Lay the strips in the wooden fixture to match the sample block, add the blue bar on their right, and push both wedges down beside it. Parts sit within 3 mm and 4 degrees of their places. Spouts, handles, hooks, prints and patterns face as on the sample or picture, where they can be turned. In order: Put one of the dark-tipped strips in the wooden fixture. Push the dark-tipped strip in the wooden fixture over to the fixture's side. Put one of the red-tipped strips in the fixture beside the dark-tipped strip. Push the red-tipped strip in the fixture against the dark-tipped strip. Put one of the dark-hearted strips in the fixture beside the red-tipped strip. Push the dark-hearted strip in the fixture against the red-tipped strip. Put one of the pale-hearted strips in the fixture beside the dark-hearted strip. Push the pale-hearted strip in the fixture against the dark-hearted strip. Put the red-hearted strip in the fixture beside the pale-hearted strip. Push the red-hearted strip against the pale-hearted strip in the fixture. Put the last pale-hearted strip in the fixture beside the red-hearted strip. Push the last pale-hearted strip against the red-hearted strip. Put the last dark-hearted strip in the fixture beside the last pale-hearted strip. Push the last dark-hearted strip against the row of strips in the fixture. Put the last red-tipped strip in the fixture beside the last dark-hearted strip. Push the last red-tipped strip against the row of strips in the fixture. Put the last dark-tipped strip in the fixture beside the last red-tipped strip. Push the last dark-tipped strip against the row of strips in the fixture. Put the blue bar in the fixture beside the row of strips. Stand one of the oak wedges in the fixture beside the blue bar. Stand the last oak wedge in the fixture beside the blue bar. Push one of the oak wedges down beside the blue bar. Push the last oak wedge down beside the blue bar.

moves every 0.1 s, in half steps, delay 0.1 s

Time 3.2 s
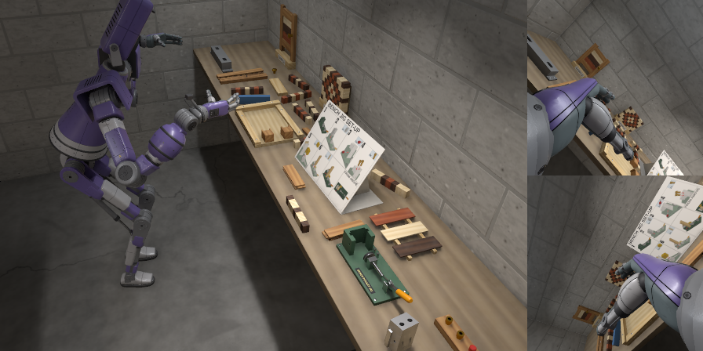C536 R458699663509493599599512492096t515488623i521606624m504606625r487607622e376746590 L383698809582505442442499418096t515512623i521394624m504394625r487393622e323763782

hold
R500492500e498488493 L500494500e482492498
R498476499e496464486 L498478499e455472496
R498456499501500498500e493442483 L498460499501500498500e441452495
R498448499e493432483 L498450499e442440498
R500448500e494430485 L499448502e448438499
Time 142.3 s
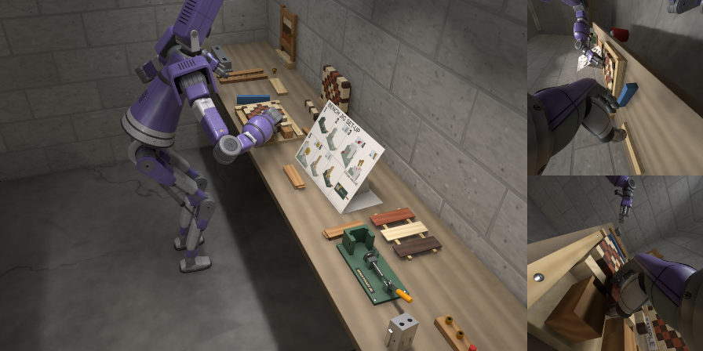C536 R511769722528585544462468587044t515517625i524576626m506576625r490541563e463740625 L446751834574561527467500594044t515483624i524424625m506424626r490460566e345740810

R501496496528488516500r500499502
R498496499523490512500
R492498516515494507500r500500501
R489500534
R486500542
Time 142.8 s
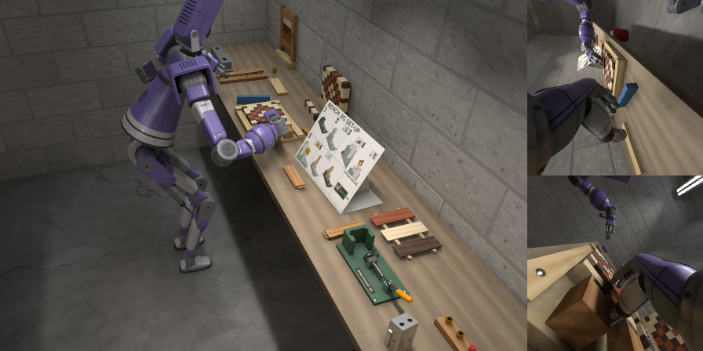C536 R509768724515577562459447575045t515517625i524577626m506576625r490540566e461747628 L446751834574561527467500594044t515483624i524424625m506424626r490460566e345740810

R487498538500500500500
R490500530t501501499
R493500521
R496500511
Rt500501500
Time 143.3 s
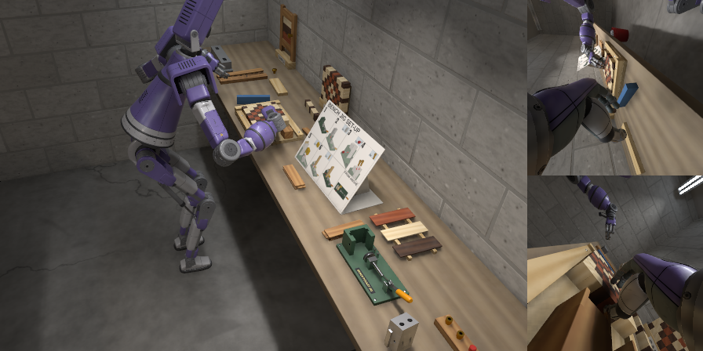C536 R507768732515577562460447575045t515517624i524577626m506576625r490540566e462749632 L446751834574562527467500594044t515483624i524424625m506424626r490460566e345740810

hold
Rt500503500
R500498500 L503500499t500502500i500497500m500497499
R500482500t500503500 L518498496497496501500t500503500
R501462496e513480487 L538496487492490504500
R503438486499500497500 L564494479489482507500
R504424474497502495500 L584492475487478508500
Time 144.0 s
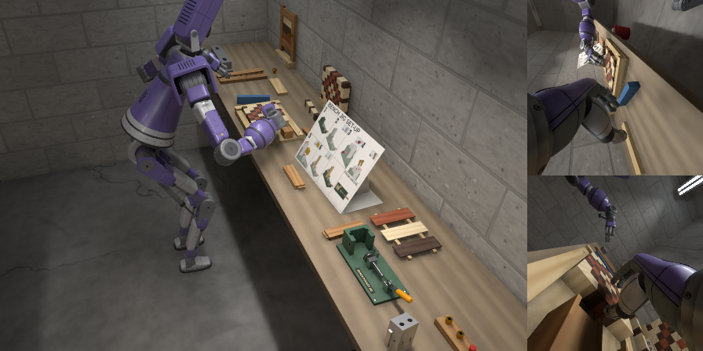C536 R507764732515577562459447575044t515517624i524577626m506576625r490540566e463748631 L450751833572563527464502593049t515485624i524421625m506421625r490460566e346739812

R507422454495506490500t500500501 L599490470485474508500
R509430434493508483500t500499500 L606490466482472509500
R509442421490508480500 L605490463482474509500
R508450418489510477500 L600490466482474509500
R508458425490510480500 L588492470485476508500e591444562
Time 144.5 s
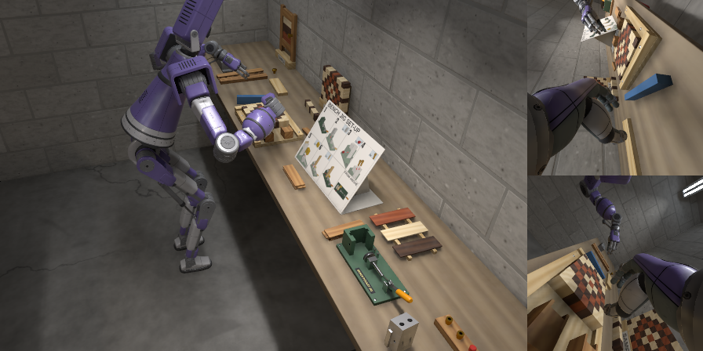C536 R509746718527578557458457580043t515518624i524577626m506576625r490540566e462734619 L474749825560573533443510582049t515485624i524421625m506421625r490460566e362729832

R507470435491508482500 L571494477487480506500e582488532
R505476441491506482500 L563494481488482504500e582546502
R507476435489506482500 L571496477485480506500e599582480
R510474419489510477500 L589496468485476508500e626586468
R514476401486512472500 L604494459482472509500
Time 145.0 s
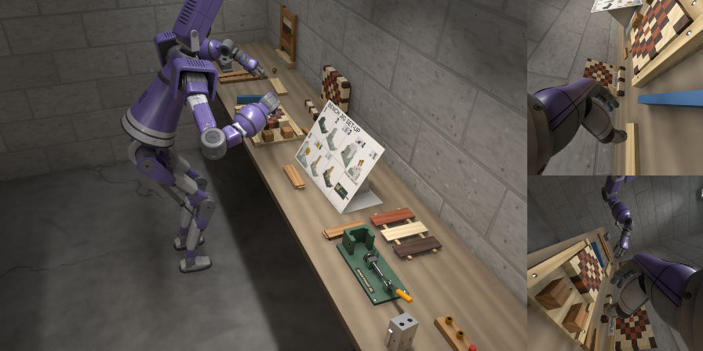C536 R512737700544576547457471586044t515518624i524577626m506576625r490540566e452724609 L494748819548581533428515567049t515485624i524421625m506421625r490460566e385731838

R514482393486514472500 L607494458482470511500
R514484395486514472500 L603496456482468511500
R512490401486512472500 L599498457482468511500
R511494417487510477500e462520506 L595502456480470510500
R509496435489508482500 L595504456480470510500
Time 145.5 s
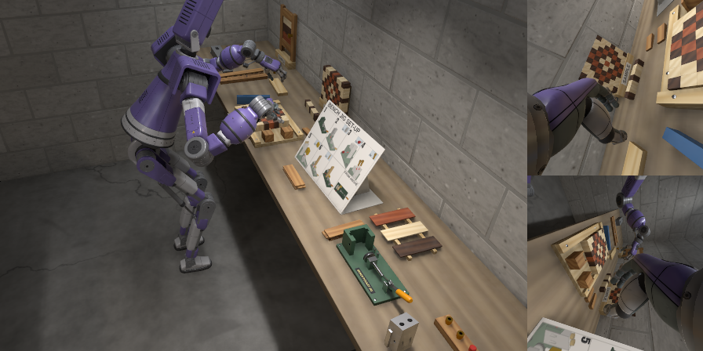C536 R516732673567567533463492592044t515518624i524577626m506576625r490540566e437734611 L520748808531590530411517543049t515485624i524421625m506421625r490460566e422742826

R507498460493506489500 L589508454482468511500
R504500482 L583510454482468511500
L575514451480470510500
L572518448480470510500
L570522447480468510500e564468435
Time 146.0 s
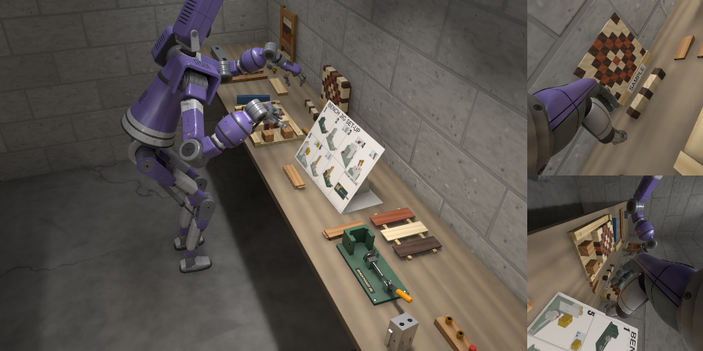C536 R518731663574562527466500594044t515518624i524577626m506576625r490540566e433736611 L542749796515597519402512514049t515485624i524421625m506421625r490460566e448739808

L568520449480468508500e559460435
L565524450482470509500
L560530453482472509500
L549538461485476508500e537456447
L530540478491486503500e521470475
